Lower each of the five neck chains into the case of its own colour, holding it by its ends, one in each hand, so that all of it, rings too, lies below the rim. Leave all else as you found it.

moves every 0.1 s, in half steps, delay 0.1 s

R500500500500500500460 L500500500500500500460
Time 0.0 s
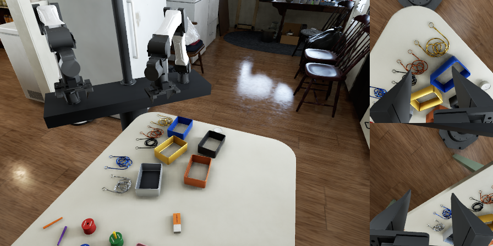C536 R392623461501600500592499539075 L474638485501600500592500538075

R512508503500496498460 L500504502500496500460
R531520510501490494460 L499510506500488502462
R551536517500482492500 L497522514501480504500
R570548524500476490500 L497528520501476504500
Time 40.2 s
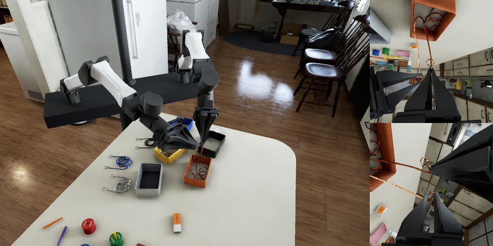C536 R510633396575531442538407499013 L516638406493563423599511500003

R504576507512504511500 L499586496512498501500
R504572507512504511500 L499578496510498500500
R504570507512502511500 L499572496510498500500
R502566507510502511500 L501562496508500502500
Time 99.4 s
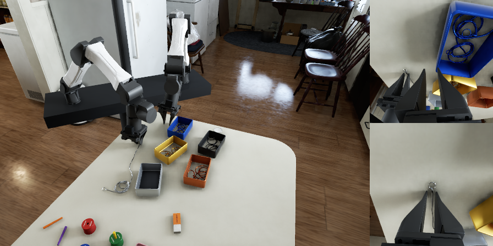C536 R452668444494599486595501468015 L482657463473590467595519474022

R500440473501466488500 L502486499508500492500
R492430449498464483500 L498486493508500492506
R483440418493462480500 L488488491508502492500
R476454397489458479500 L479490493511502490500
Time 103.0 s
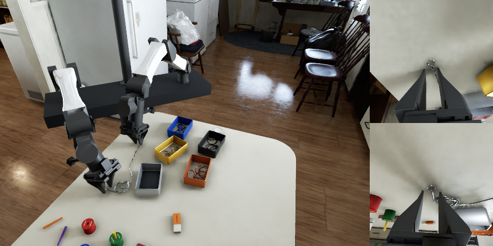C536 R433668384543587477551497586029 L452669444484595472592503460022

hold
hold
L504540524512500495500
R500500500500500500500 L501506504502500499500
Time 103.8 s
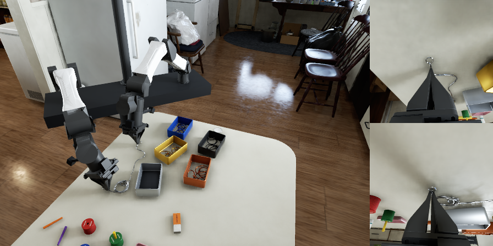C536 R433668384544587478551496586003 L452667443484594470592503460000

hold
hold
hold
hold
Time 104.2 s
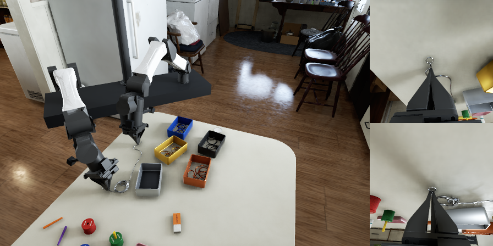C536 R433668384544587478551496586003 L452667443484594470592503460000

hold
hold
hold
R502484499499502498500 L500482482493494504500
R508462494493502496500 L500460457484488508500
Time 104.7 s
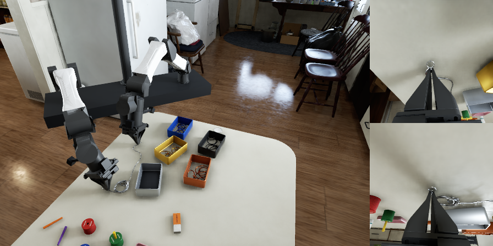C536 R433668384544587478551496586003 L452667443484594470592503460003

R512434486487504493500 L497436435472482514500
R517404480482504489500 L498414415462478519500
R523378475475504485500 L501394395455474524500
R525364473471504483500 L503382387452472527500
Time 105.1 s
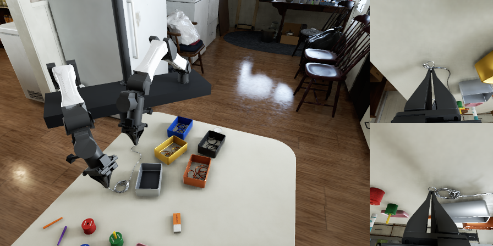C536 R434662383546585474552498585003 L451662435481589458595505468003

R525356475469506482500 L504372386449470531500
R524356479469506482500 L502366391449472533500
R520360486472506481500 L502358400448474535500
R517362490472504481500 L502350408450476535500
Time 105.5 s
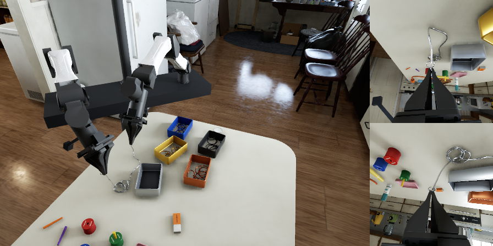C536 R438639378553574458555507583003 L452646417477571433597515482003

R514362493472504481500 L505342421452478537500
R514356495472504481500 L505332431452480537500
R515354499470504478500 L505326448453484538500
R516350502468504478500 L505320462455486540500
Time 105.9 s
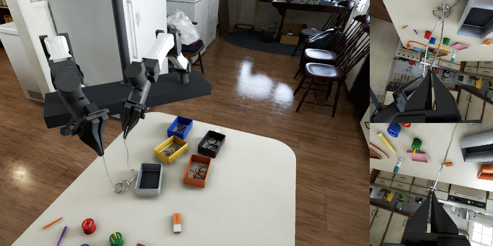C536 R440616376560560446558514580003 L451625403474545415594532489003

R519346505467504475500 L508326477459488539500
R522350512467502475500 L511334490464490538500
R529358517469500476500 L518344500466492537500
R534372523471496476500 L530354505469494534500
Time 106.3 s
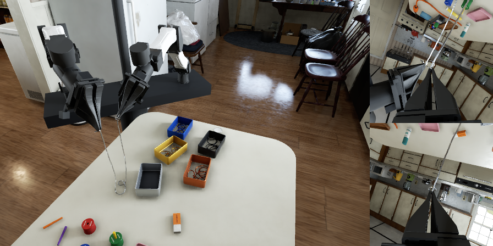C536 R443593376565541436562519576003 L451599397474519405585550486003

R543392525475494477500 L544368507473492533500
R553408528476492480500 L556386508478490530500
R563440530482490483500 L566414508485488527500
R567468529487490484500 L570436507490488524500
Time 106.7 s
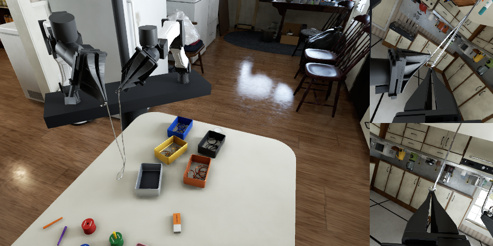C536 R451575379572522434562523575003 L457578398477499403575564481003

R564488524493490488500 L570454507492488523500
R555496518494492490500 L564466508495490519500
R545502511496494491500 L551472509496492516500
R536512505498496493500 L539474510497494512500
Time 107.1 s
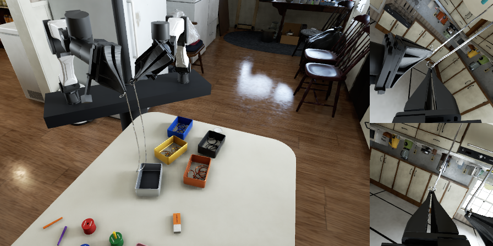C536 R462572384577513438559523577003 L469573398484494402567573485003

L526476511496496509500
R515526498 L517476508
hold
hold
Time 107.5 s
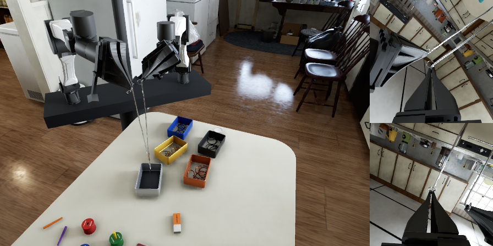C536 R465570385579509439558523578003 L473573398486494401563576487003

hold
hold
hold
hold
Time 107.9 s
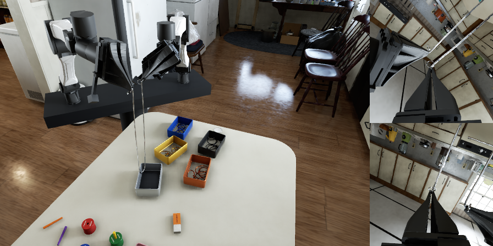C536 R465571385579509439558523578003 L473573398486494401563576487003

hold
hold
hold
hold
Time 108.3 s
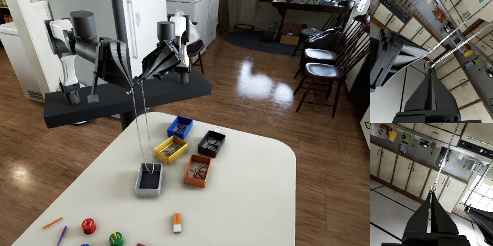C536 R465571385579509439558523578003 L473573398486494401563576487003

hold
hold
hold
hold
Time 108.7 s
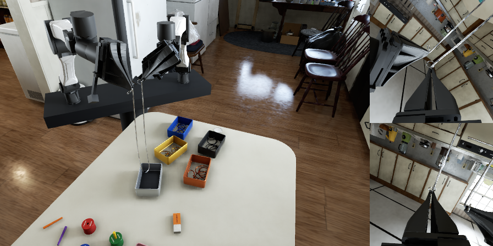C536 R465571385579509439558523578003 L473573398486494401563576487003

hold
hold
hold
hold
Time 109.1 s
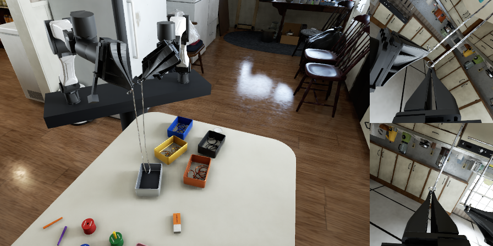C536 R465571385579509439558523578003 L473573398486494401563576487003

hold
hold
hold
hold
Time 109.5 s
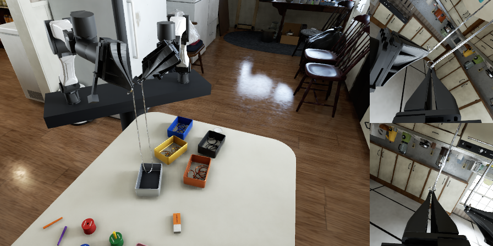C536 R465571385579509439558523578003 L473573398486494401563576487003

hold
hold
hold
hold
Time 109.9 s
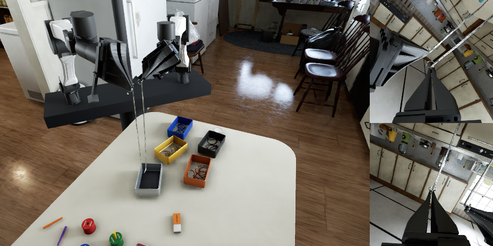C536 R465571385579509439558523578003 L473573398486494401563576487003

hold
hold
hold
hold
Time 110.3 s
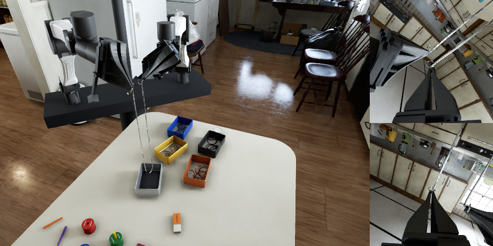C536 R465571385579509439558523578003 L473573398486494401563576487003

hold
hold
hold
hold
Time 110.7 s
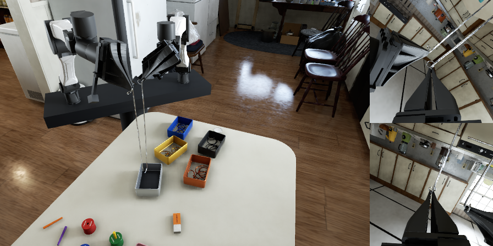C536 R465571385579509439558523578003 L473573398486494401563576487003

hold
hold
hold
hold
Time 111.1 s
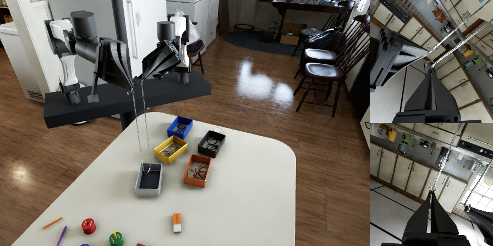C536 R465571385579509439558523578003 L473573398486494401563576487003

hold
hold
hold
hold
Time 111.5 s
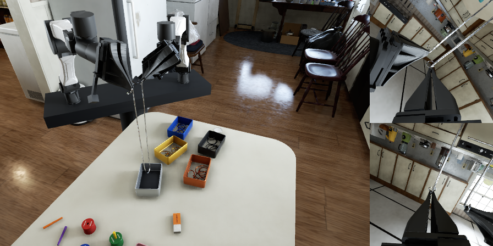C536 R465571385579509439558523578003 L473573398486494401563576487003

hold
hold
hold
hold
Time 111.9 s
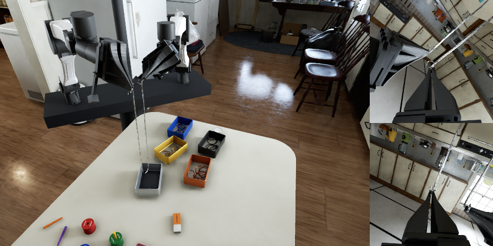C536 R465571385579509439558523578003 L473573398486494401563576487003

hold
hold
hold
hold
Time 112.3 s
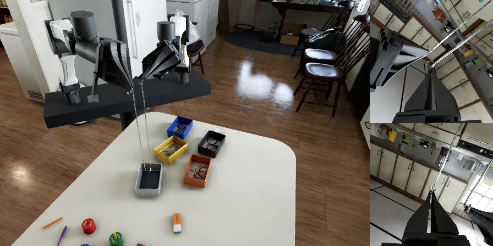C536 R465571385579509439558523578003 L473573398486494401563576487003

hold
hold
hold
hold
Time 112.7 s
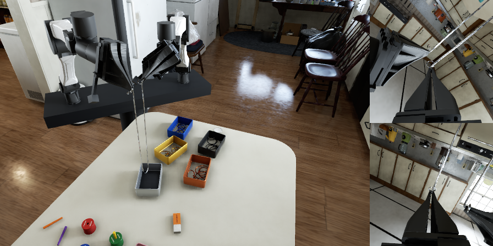C536 R465571385579509439558523578003 L473573398486494401563576487003

hold
hold
hold
hold
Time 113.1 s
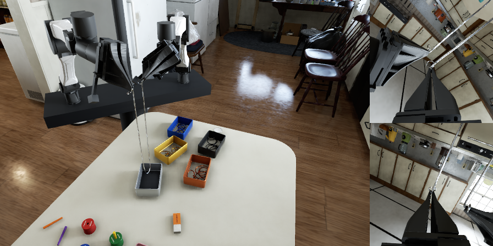C536 R465571385579509439558523578003 L473573398486494401563576487003

hold
hold
hold
hold
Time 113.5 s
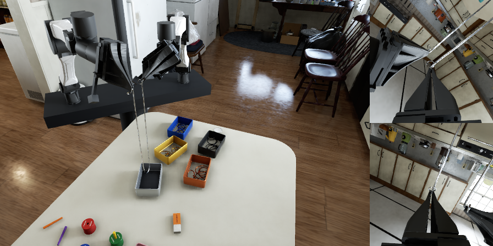C536 R465571385579509439558523578003 L473573398486494401563576487003

hold
R509538498509500504500 L506504501502500500500
R508554500515500508500 L503534497511500499500
R510572502520498511500 L502562492519500497500
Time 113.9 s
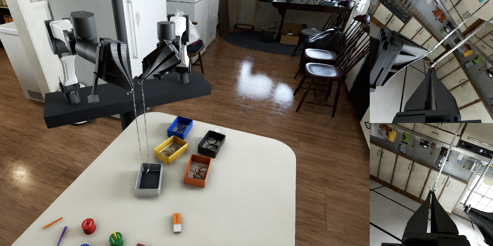C536 R465572385579510439558523578003 L473573398486495401563576487003

R511580505522496512500 L500584490524502496500
R511588505524496512500 L499602485526502494500
R511592507523496514500 L499610487528502495500
R511596507525498515500 L500612490530502495500
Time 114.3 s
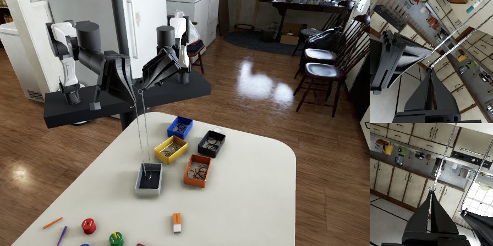C536 R466584385578522442556518581003 L472583398485505401565576494003

R509598506525498515500 L500608494530502495500
R509604506525498515500 L499606496530502495500
R511604507525498516500 L501602494528502497500
R511606507525498515500 L503600495526500496500
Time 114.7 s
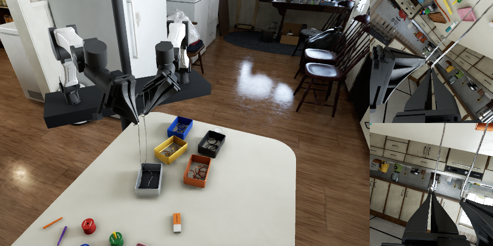C536 R466600386575537446554511583003 L472602397485524404567574508003

R511604507525498515500 L501600496526500496500
R509606506523498514500 L501602496526500496500
R509602506521498514500 L501604494524498496500
R506604508519500513500 L503606497521498497500
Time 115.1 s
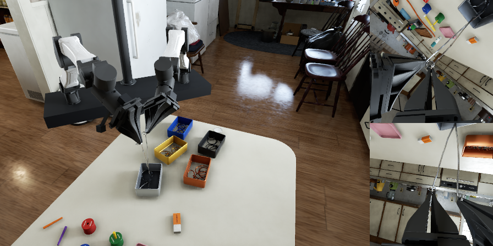C536 R467619386571552453553504585003 L471619397485540409568570520003

R506606508519500513500 L503606497521498497500
R507606506517500513500 L496606499521498497500
R505604503517500515500 L500602498519498499500
R503596505516500512500 L500596500517496498500
